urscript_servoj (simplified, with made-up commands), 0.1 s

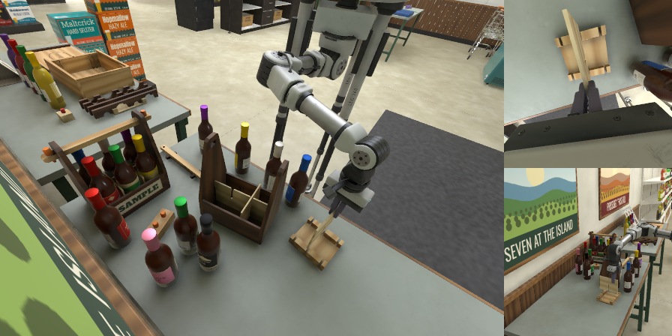R joints 35 98 -99 91 -82 81 85, 790 97 144, 1 0 -100, -50 -87 0, 4. Torso joints 673. Base. Camera 1233 -78 667, -71 -13 -69, -26 96 9
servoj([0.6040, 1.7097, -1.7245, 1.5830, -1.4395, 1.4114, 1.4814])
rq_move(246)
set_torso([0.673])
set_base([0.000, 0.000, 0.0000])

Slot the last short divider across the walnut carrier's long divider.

servoj([0.6370, 1.7863, -1.6458, 1.5772, -1.3534, 1.4910, 1.4290])
rq_move(255)
